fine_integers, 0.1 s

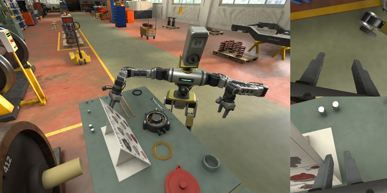R 457 -515 150, 29 -32 -90, -74 -67 0, 20. L 300 271 121, 0 1 -100, -94 -33 0, 50. Base. Camera 1127 -95 774, -79 -19 -58, -24 97 0
45688,-51535,14951,26550,-11752,5989,1991,29971,27131,12088,-25583,18123,63,4993,0,0,0

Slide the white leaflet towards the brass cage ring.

47261,-50052,14951,26558,-11739,6001,1996,29979,27135,12084,-25587,18125,63,4993,0,1,-2
